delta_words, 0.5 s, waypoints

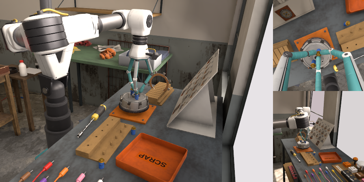R 20 365 847, 0 100 0, -96 0 -29, 12, tips 0 -13 198, 11 6 198, -11 6 198. Base. Camera 482, 2 40 92, 100 -4 0

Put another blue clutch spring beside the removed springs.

R down 13 cw 23 open 15t500493501i507505501m494504502 B500500500
